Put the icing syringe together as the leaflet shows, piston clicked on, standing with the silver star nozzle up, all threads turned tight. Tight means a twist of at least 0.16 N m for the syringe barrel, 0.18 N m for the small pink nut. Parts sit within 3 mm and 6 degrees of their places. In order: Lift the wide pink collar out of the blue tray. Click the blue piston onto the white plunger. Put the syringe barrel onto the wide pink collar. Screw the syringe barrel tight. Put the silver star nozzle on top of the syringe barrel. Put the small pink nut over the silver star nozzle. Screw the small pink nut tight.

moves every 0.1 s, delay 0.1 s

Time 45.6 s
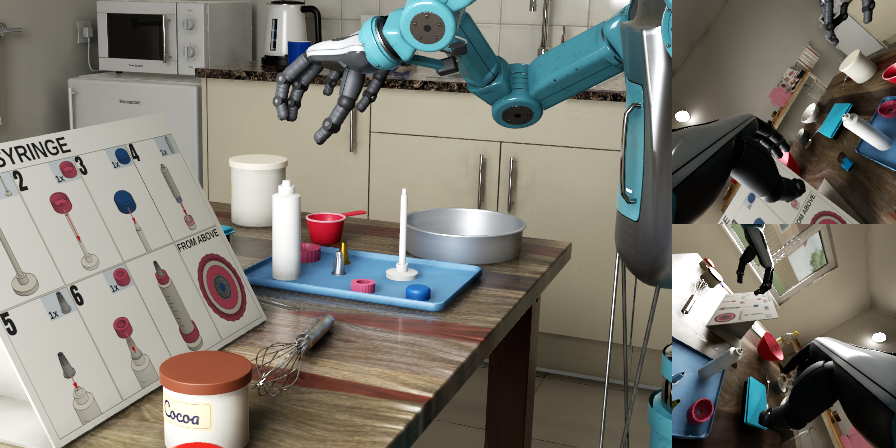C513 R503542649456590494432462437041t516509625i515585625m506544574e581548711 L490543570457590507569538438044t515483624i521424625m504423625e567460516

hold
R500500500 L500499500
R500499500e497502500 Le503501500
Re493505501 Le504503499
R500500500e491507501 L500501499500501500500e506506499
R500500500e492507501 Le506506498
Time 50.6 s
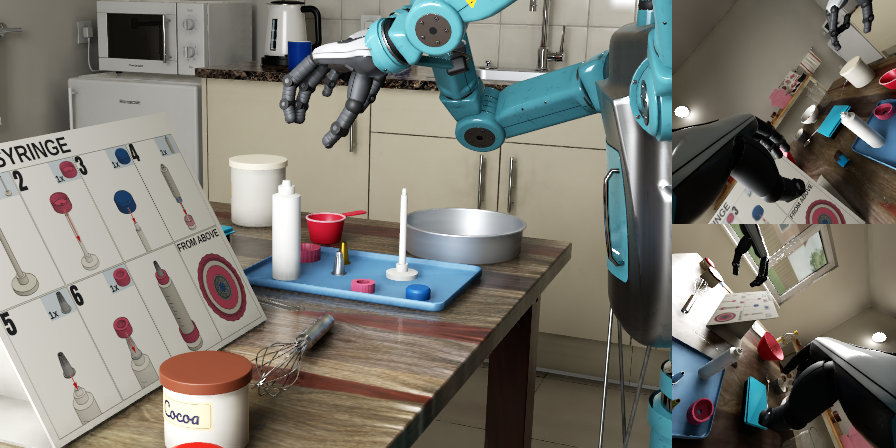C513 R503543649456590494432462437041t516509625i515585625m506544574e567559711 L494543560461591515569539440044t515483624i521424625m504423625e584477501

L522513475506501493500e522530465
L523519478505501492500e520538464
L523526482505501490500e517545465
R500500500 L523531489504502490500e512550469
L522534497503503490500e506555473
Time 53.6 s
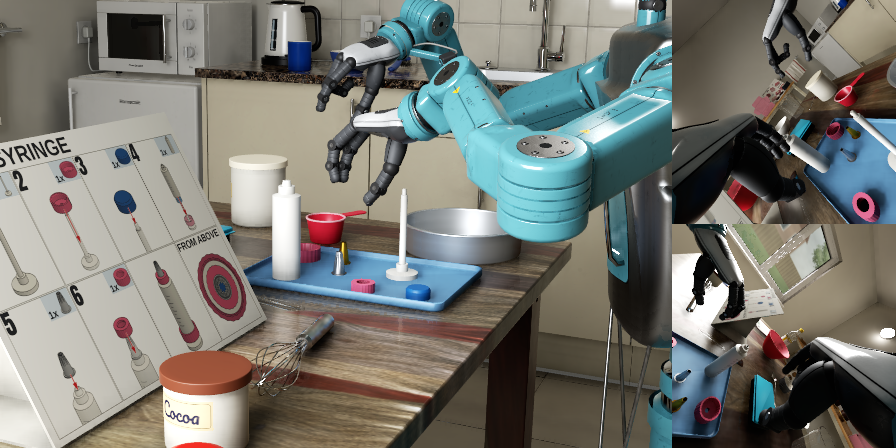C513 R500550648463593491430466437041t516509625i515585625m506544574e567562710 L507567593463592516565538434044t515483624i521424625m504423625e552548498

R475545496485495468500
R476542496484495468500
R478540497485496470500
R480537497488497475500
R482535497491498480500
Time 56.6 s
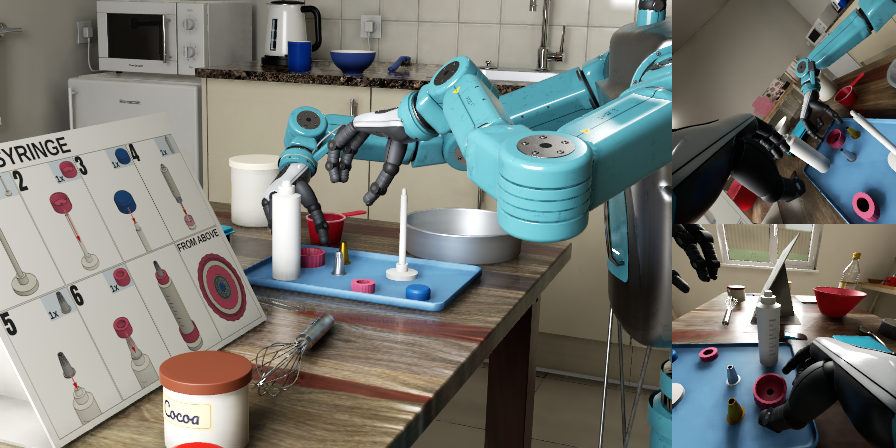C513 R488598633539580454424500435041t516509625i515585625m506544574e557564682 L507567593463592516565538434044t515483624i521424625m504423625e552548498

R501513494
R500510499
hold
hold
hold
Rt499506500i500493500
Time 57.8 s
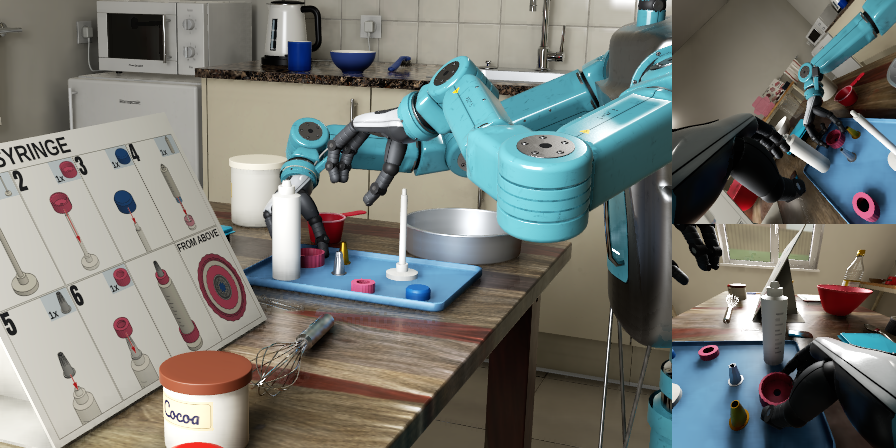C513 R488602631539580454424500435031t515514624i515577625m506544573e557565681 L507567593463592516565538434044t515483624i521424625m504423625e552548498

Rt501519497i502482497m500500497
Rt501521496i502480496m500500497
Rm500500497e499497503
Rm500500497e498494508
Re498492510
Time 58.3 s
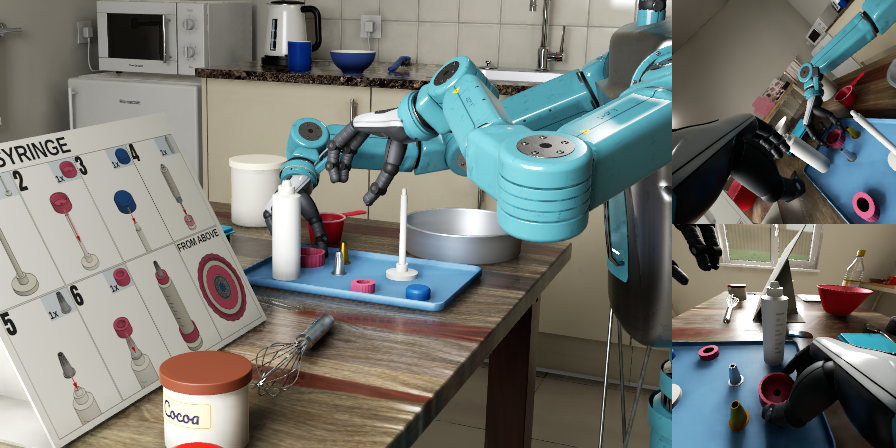C513 R488602631539580454424500435029t515516624i515576625m506544568e557564682 L507567593463592516565538434044t515483624i521424625m504423625e552548498

R500500501m500500497e498491510
Re498491509
Rm500500497e497490509
Re497490508
hold
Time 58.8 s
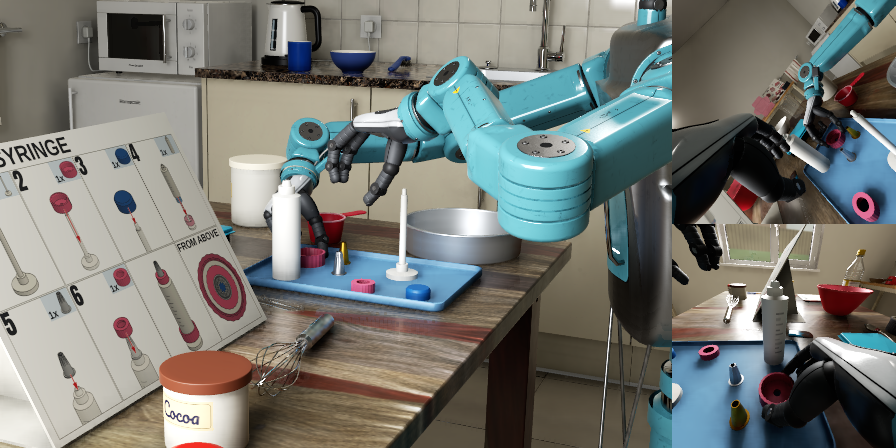C513 R488602631539580454424500435029t515516624i515576625m506544564e556560686 L507567593463592516565538434044t515483624i521424625m504423625e552548498

Rm500501499
hold
hold
R502488499e500495510
R505476498501501500500
R513468495501505500500
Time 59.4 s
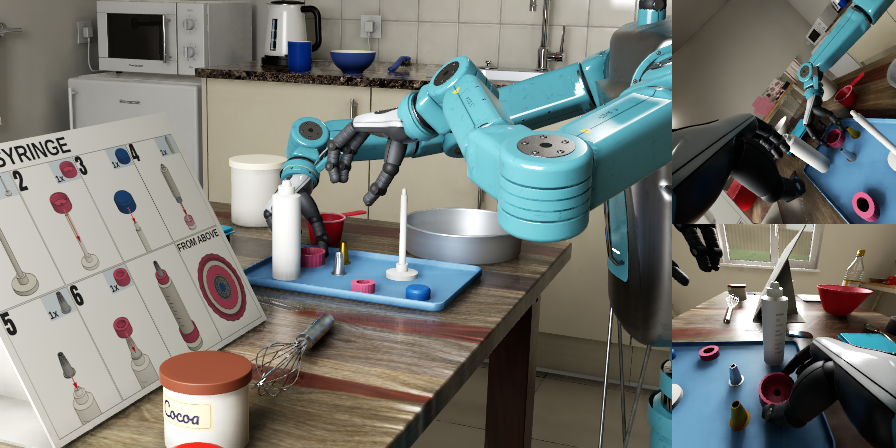C513 R489599631539580454424500435030t515516624i515576625m506545563e556557691 L507567593463592516565538434044t515483624i521424625m504423625e552548498

R521467492501509501500
R527466490502513501500
R530463489502519501500
R534460487501523501500e516487534
R537457485499527500500e513491524
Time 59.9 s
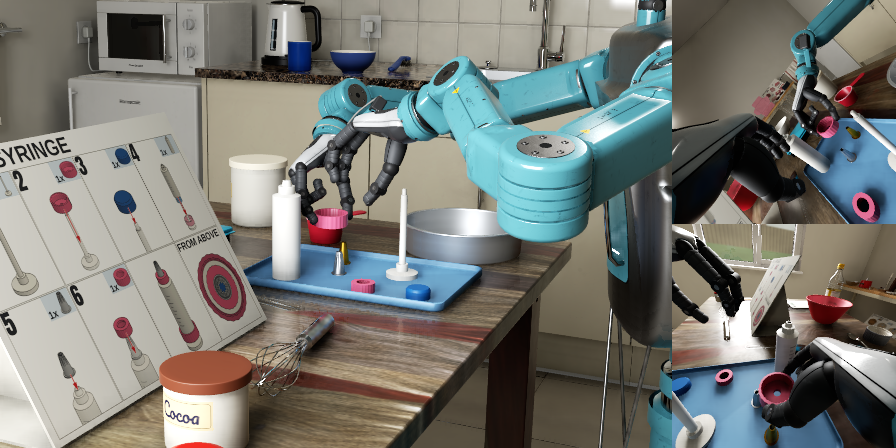C513 R500581626525583450411500455030t515516624i515576625m506545563e564553711 L507567593463592516565538434044t515483624i521424625m504423625e552548498

R539454484497529500500e507492513
R542464483496526500500e501494504
R543477482496521499500
R534494485497513499500
R523505489499506499500
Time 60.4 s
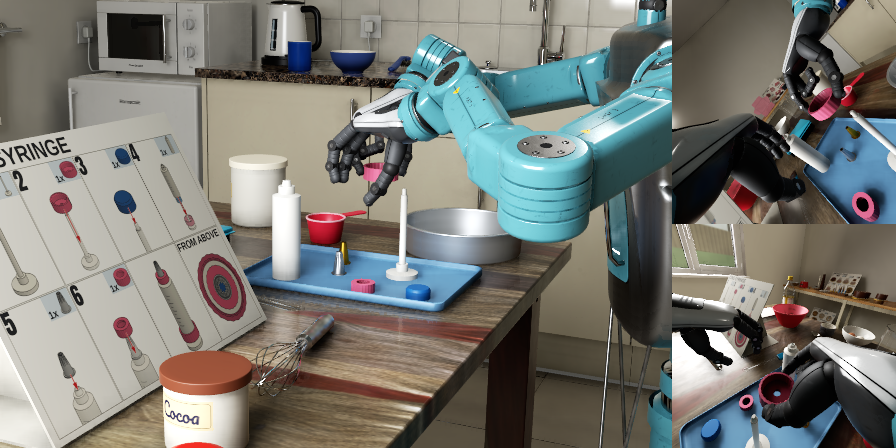C513 R520564617501580440400499497030t515516624i515576625m506545563e565552713 L507567593463592516565538434044t515483624i521424625m504423625e552548498

R512509494
hold
hold
hold
hold
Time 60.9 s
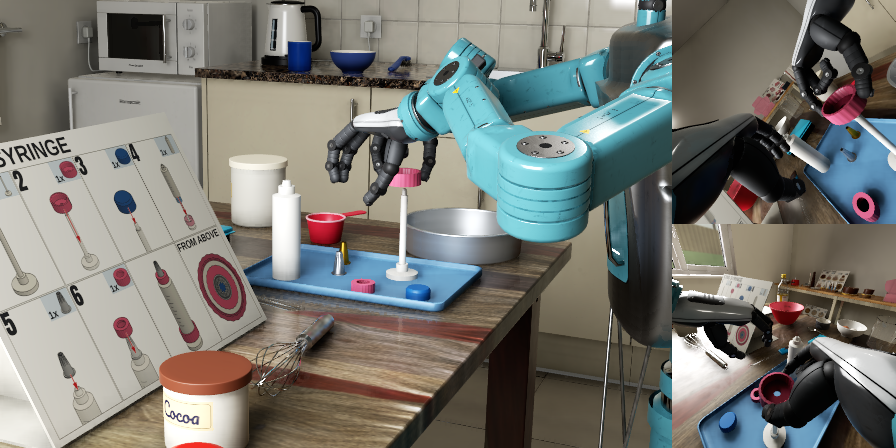C513 R524566615500580440400500500030t515516624i515576625m506545563e565553712 L507567593463592516565538434044t515483624i521424625m504423625e552548498

R500501500
R501503500
R502505500499500500500
R502505500
R501506500
R500506500
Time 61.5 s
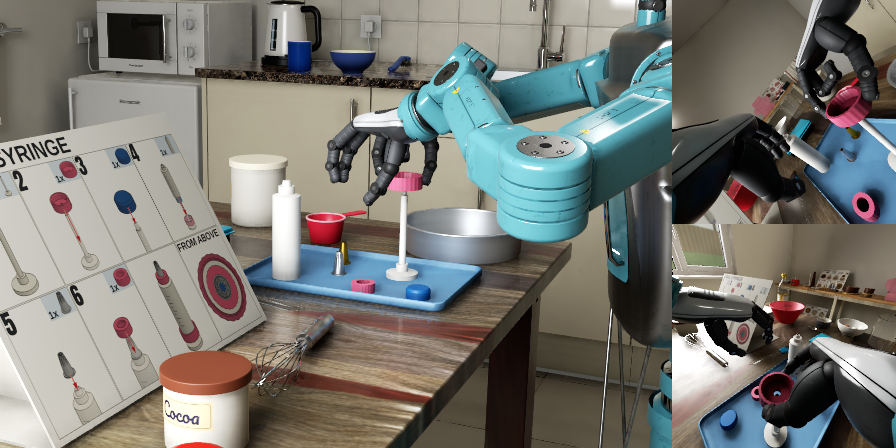C513 R525568615500579439400500499030t515516624i515576625m506545563e566555712 L507567593463592516565538434044t515483624i521424625m504423625e552548498

R499505500
R499505500
R500505500
R500505500
R500504500
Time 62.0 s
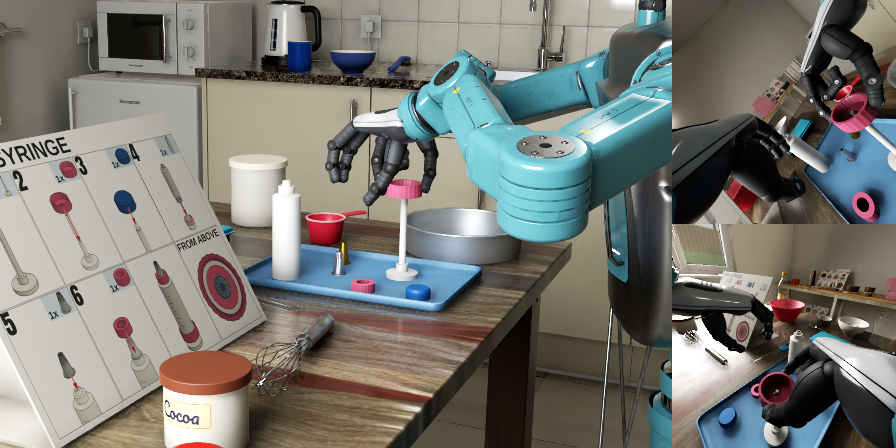C513 R525571615500579439400500499030t515516624i515576625m506545563e566556712 L507567593463592516565538434044t515483624i521424625m504423625e552548498

hold
R500501500
hold
hold
R500508500
R500518500t501528494i503473493
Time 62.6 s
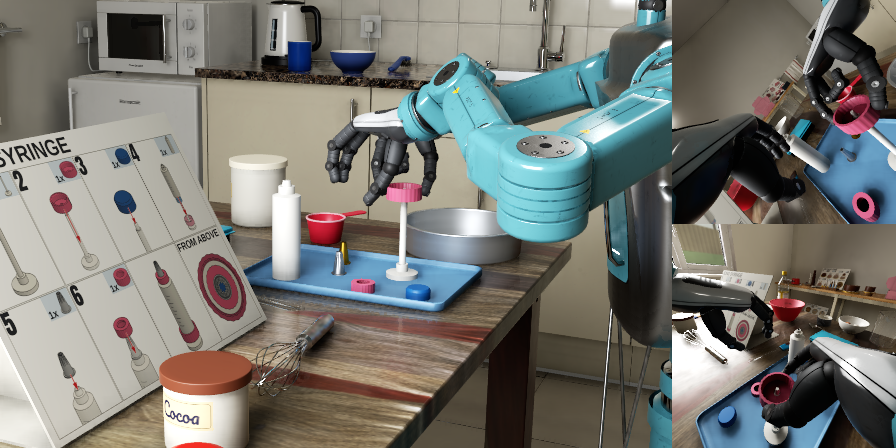C513 R525572615500579439400500499030t515516624i515576625m506545563e567557712 L507567593463592516565538434044t515483624i521424625m504423625e552548498

R500531500t502529493i504472492e509514503
R500539500t502530493
R501541500i503472492
R501538500
R500529500
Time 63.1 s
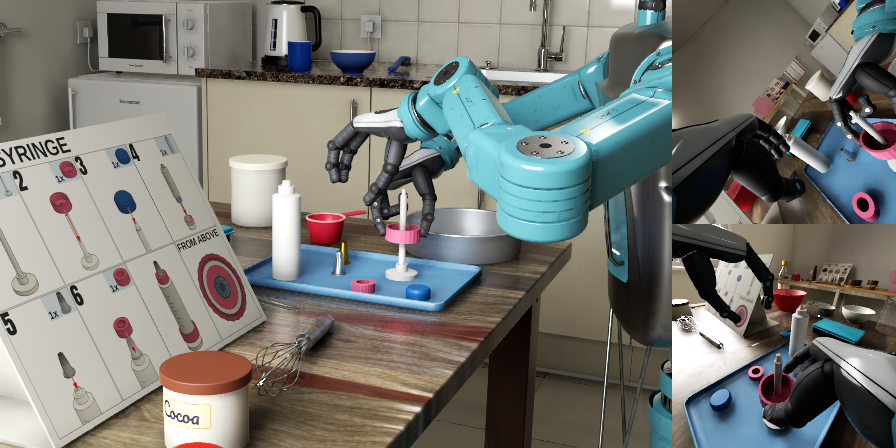C513 R525591615500579439400500499029t514516624i516575625m506545563e573567713 L507567593463592516565538434044t515483624i521424625m504423625e552548498

R500520500t504529493
R500512500t504528494i503473493
R500508500
Rt503526494i503475493
hold
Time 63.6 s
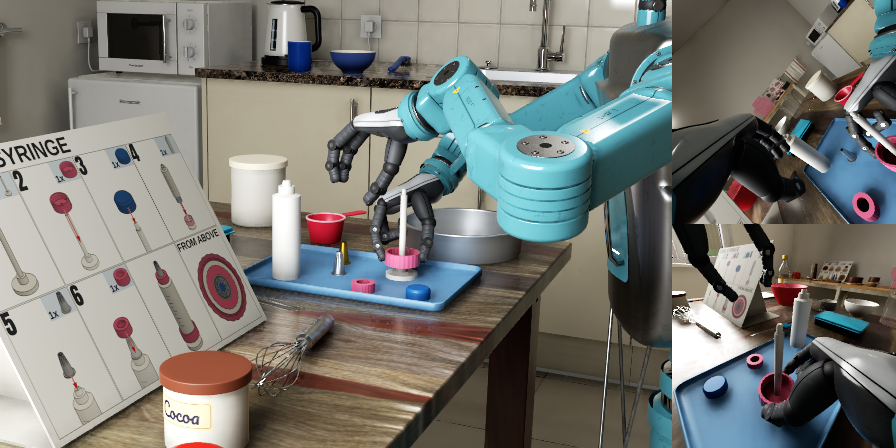C513 R525597615500579439400499499029t516516624i516575625m506545563e575570713 L507567593463592516565538434044t515483624i521424625m504423625e552548498

hold
Rt500528493i502474493 L507507498499501498500
L515515495497503495500
L523523492493508490500
L527528490490514486500
L528530490489516483500
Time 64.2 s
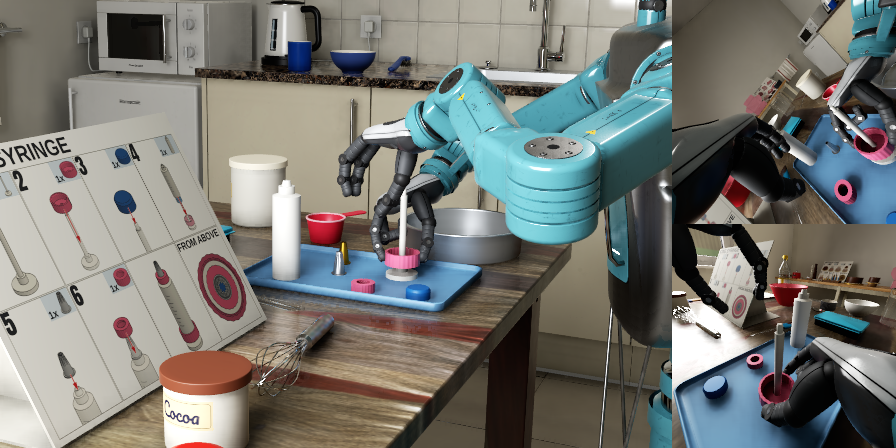C513 R525597615500579439400499499029t516516624i515575625m506545563e575570713 L514574590473596512563526427044t515483624i521424625m504423625e555548495

Rt501527494 L525528491489515482500
Rt500526495i503475494 L520522494492510484500
L515516495495505489500
L509508497
Rt500524495i504477495 L503503499499500498500
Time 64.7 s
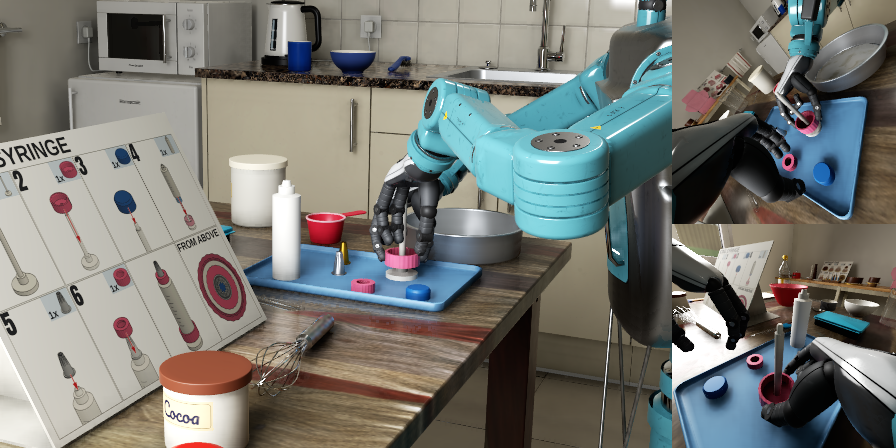C513 R525597615500579439400499499030t516515624i514575625m506545563e575570713 L526586586499600500551501414044t515483624i521424625m504423625e556547495

Ri504478495 L500500500500500499500
Rt499523495
Rt499526494i502475493
Rt500529493i503472492
Rt500530493
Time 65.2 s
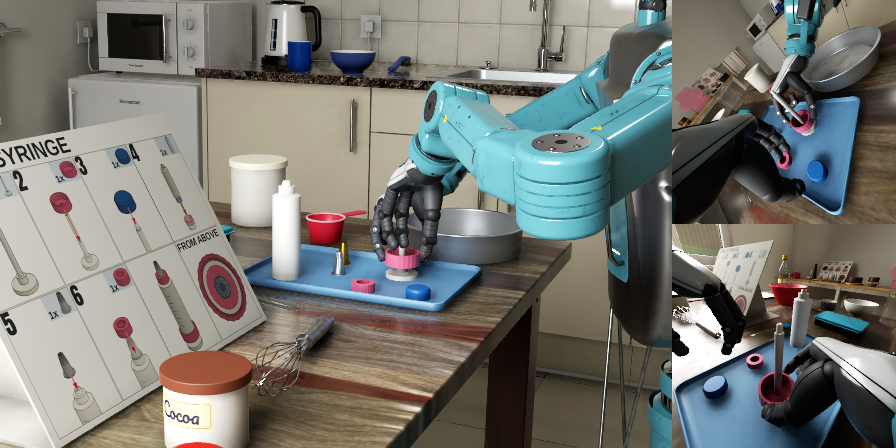C513 R525597615500579439400499499029t515516624i515575625m506545563e575570713 L527586586500600500551500414044t515483624i521424625m504423625e556547495

hold
hold
L503512503
L506523505
L508530505500501500500
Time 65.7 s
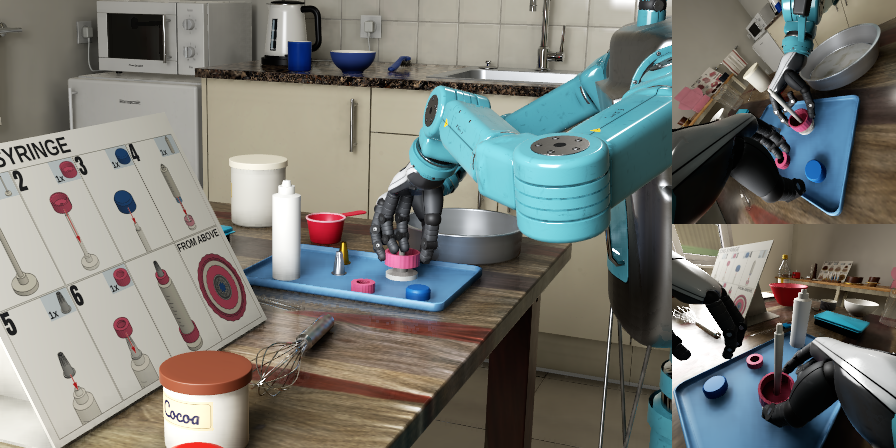C513 R525597615500579439400499500029t515516624i517575625m506545563e575570713 L528591587500600500551500414044t515483624i521424625m504423625e556549495

Rt502529493 L507530504
L504527503
L502521501
L500512500
L500505500
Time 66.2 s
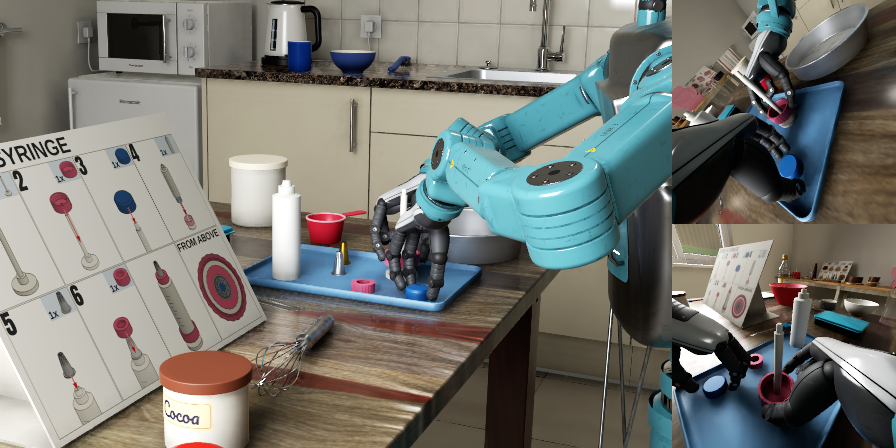C513 R525597615500579439400499499029t515516624i517575625m506545563e575570713 L530603588500600500550500414044t515483624i521424625m504423625e558555496

hold
hold
Lt500494500i500506500m500505500
Lt500489500i500511500m500511500
Lt501489498i500506499m500503499
Rt502528494i501473493 Lt502478495i499512497m500506498
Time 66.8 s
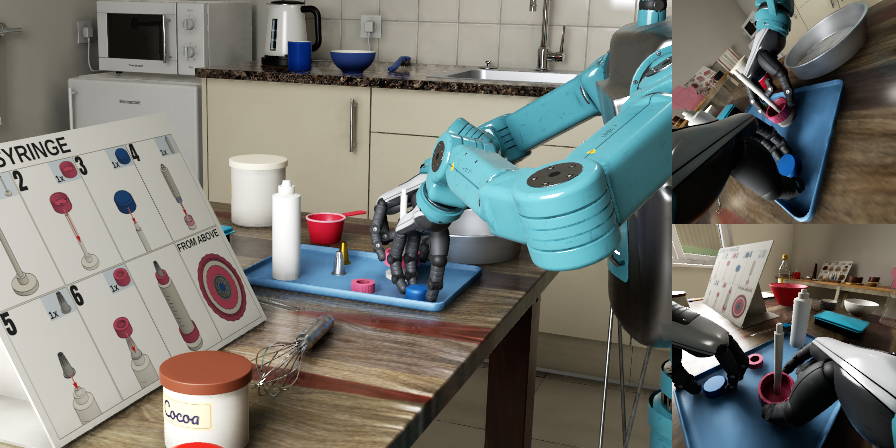C513 R525597615500579439400499499029t515516624i517575625m506545563e575570713 L530603588500600500550500414030t515477624i521432625m504431625e558555496

L499501500t503470490i499517494m500508497
Lt502474492i499518495m500510498
Lt502476492
Rt501526494i503475493 Lt501483495i500513496m501507498
Rt501525495i503476494 Lt501484496i500512497m501506498
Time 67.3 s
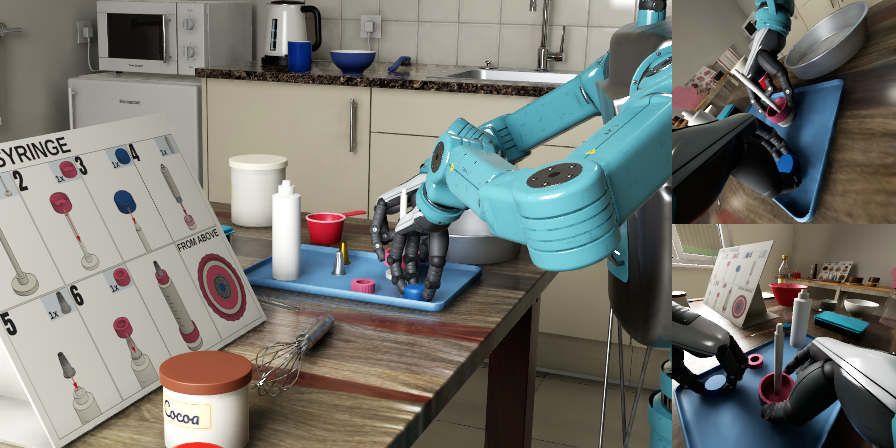C513 R525597615500579439400499499029t516516624i515575625m506545563e575570713 L530603588500600500550500414026t515473624i521432625m504431625e558555496

Rt501524495
L500495500e498494500
L500485501
L499471505500503500500
Rt500525494 L498459511500507500500
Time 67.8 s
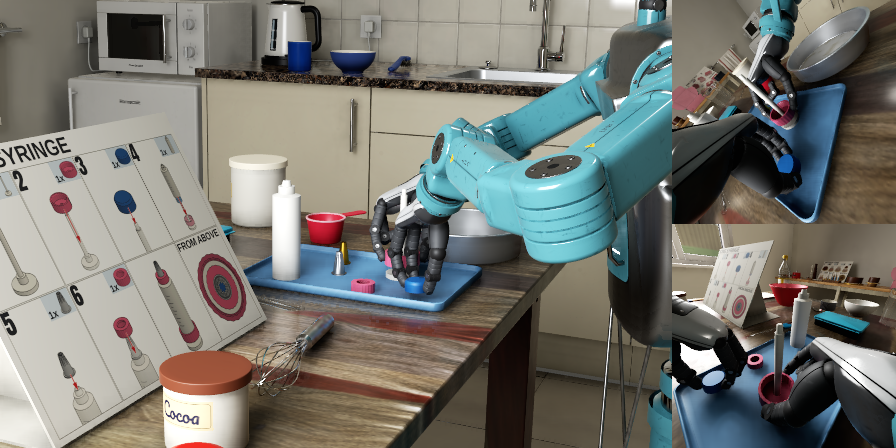C513 R525597615500579439400499499030t516516624i515575625m506545563e575570713 L530599588500600500550500414026t515474624i521433625m504431625e557553496

L497451516500514500500
L497448519500521500500t501481495
Rt500527494i503474493 L496448521500526500500t501483495i499511497
Rt500528494i503473493 L496448522500528500500t502480494i499513496m500507497
L496459528500526500500t502477492i499515495m500508497
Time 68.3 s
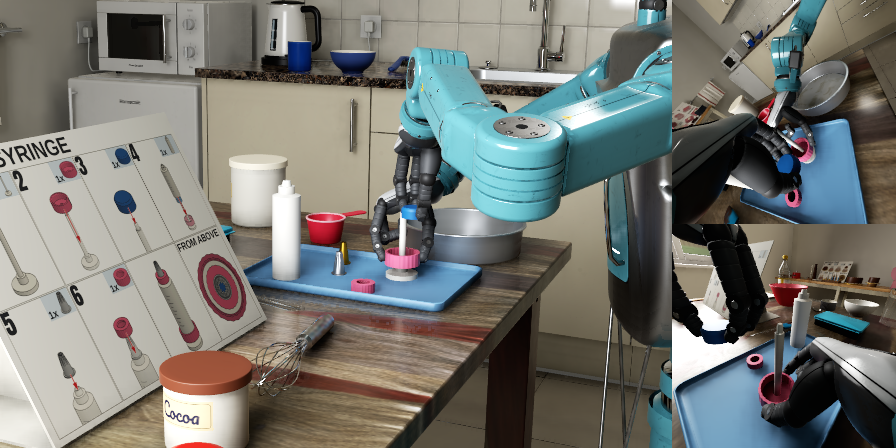C513 R525597615500579439400499499029t516516624i514575625m506545563e575570713 L528570598499600500514500401026t515473624i521433625m504431625e543543507

Rt500527494i504474493 L495479537500521500500t503475491i499516495m500509497
R500503501 L494497537500514500500e479498538
Rt500526495i504475494 L495508527e488501525
L497509515501502500500
Rt500527494i502474493 Lt502479493i500515495m501508497
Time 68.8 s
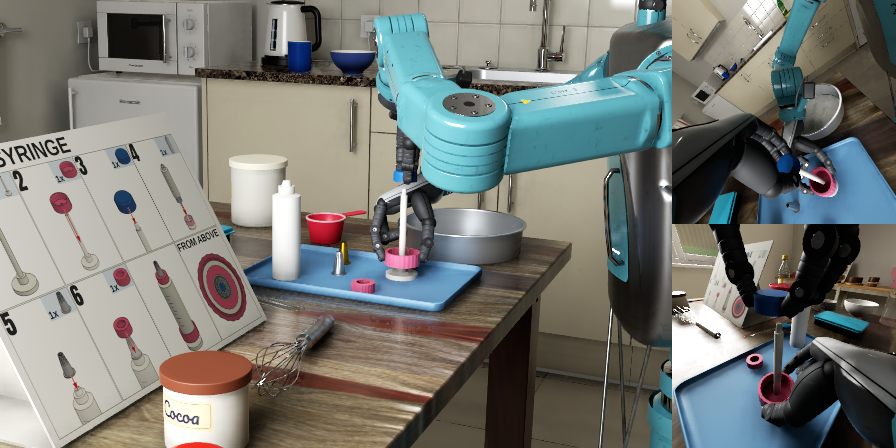C513 R525597615500579439400499499030t516516624i516575625m506545563e575570713 L526567613500600500492500400026t515473624i521433625m504431625e535541523

L500502501t501484496i500511497m500506498
Rt500529493i502473492
Lm500506498
Rt500528494 Lt502483495
hold
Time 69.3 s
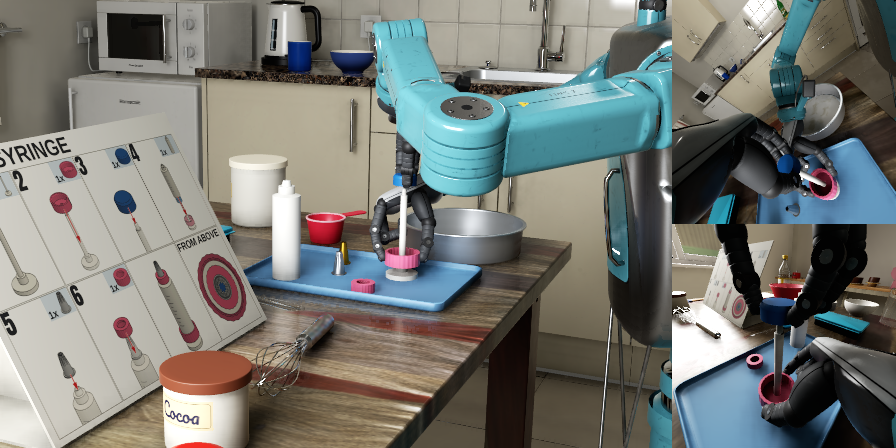C513 R525597615500579439400499499030t516515624i515575625m506545563e575570713 L526568613500600501492501400026t515474624i522433625m504431625e535542523

Rt500527494i504474493
hold
Rt499526495i503475494
Rt499527494 L499502500501500500500
L499504500502500499500
L499506500
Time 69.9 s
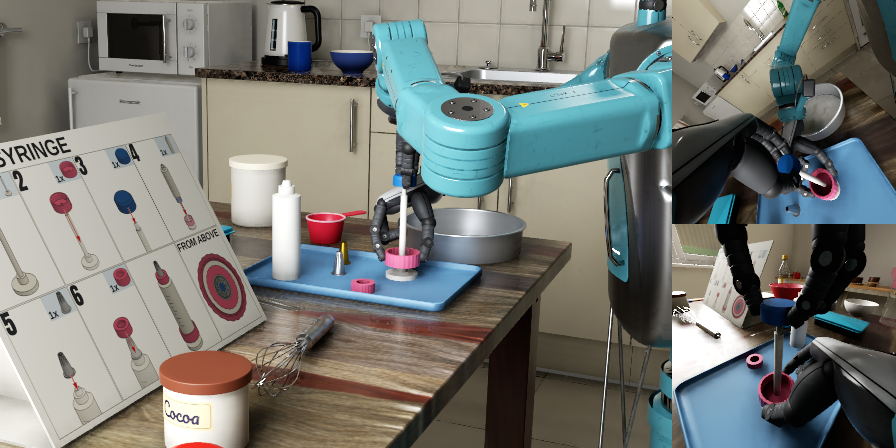C513 R525597615500579439400499499030t515516624i516575625m506545563e575570713 L526568613500600502492502400026t515474624i522433625m504431625e535543522

L500506500
L500506500
L500505500
hold
hold
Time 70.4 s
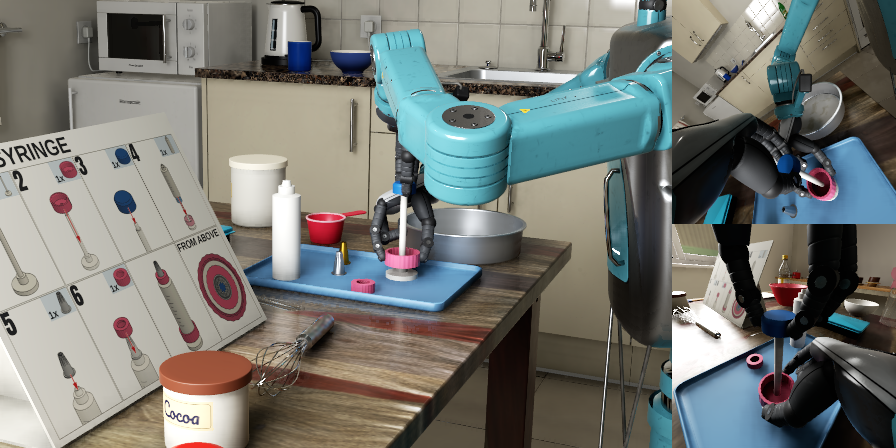C513 R525597615500579439400499499030t515516624i516575625m506545563e575570713 L526571613501600503492503400026t515474624i522433625m504431625e535544522

hold
L500503500
L500506500
L499508500
L499510500t503482495i499511497m500507498
L499512499t503479493i499513496
